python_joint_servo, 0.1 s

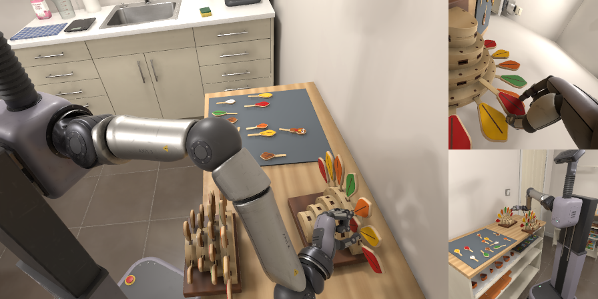R joints 153 71 -85 77 -64 105 -18, 207 -669 158, 70 -65 -30, 69 52 51, 19, tips 13 17 104, 12 60 105, 5 37 56, -9 35 50. Torso joints 823. Base. Camera -202 -658 712, 62 42 -67, 48 -87 -11
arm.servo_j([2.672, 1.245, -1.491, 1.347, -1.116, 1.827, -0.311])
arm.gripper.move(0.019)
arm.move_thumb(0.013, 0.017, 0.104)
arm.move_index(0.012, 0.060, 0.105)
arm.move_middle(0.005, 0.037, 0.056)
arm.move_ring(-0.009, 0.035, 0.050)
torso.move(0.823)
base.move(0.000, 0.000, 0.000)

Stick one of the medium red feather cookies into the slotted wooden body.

arm.servo_j([2.672, 1.248, -1.481, 1.344, -1.120, 1.819, -0.315])
arm.gripper.move(0.004)
arm.move_thumb(0.013, 0.023, 0.103)
arm.move_index(0.013, 0.053, 0.104)
arm.move_middle(0.005, 0.037, 0.055)
